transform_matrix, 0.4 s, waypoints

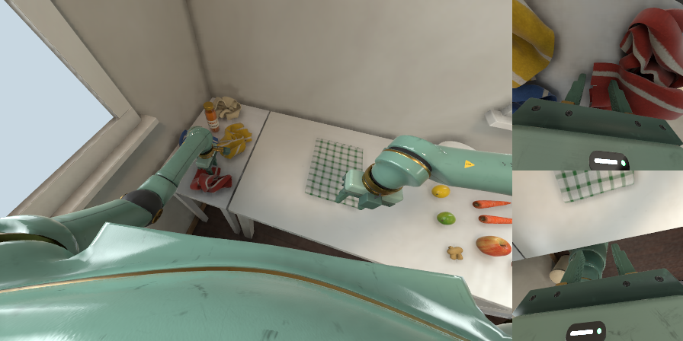R 305 -230 226, -1 0 -100, -18 -98 0, 50. L 475 262 15, 0 0 -100, -99 10 0, 42. Base. Head 8 60. Camera 106 9 686, 50 7 -87, 14 -99 0
right matrix: 0.983 -0.181 -0.005 0.305 -0.181 -0.983 0.001 -0.230 -0.005 0.000 -1.000 0.226; gripper: 0.050
left matrix: -0.102 -0.995 0.000 0.475 -0.995 0.102 -0.001 0.262 0.001 0.000 -1.000 0.015; gripper: 0.042
base: 0.000 0.000 0.000
head: 0.140 1.046

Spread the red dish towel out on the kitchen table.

right matrix: 0.983 -0.181 -0.005 0.305 -0.181 -0.983 0.001 -0.231 -0.006 0.000 -1.000 0.226
left matrix: -0.103 -0.995 0.000 0.475 -0.995 0.103 -0.001 0.258 0.001 0.000 -1.000 0.011
